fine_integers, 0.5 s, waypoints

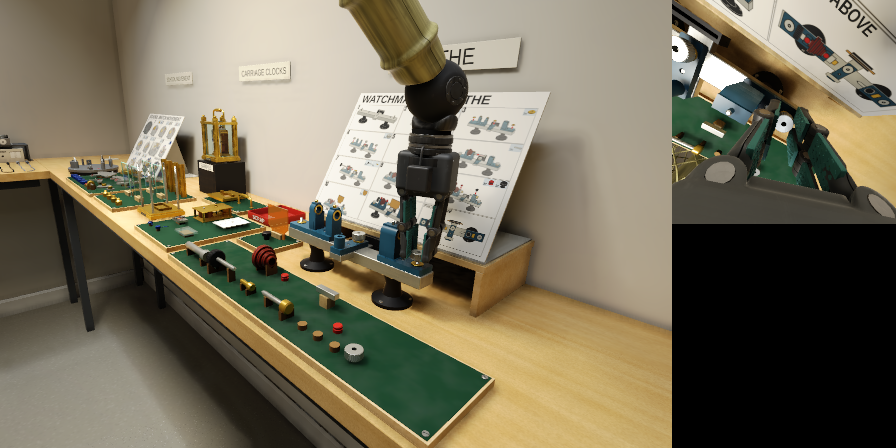R 828 -245 103, 0 0 -100, 22 -98 0, 20. Base. Camera 312 -523 305, 72 63 -29, 67 -74 3
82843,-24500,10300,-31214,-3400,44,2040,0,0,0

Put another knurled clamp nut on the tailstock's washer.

82834,-24537,9700,-31209,-3466,108,3,-1,0,-2
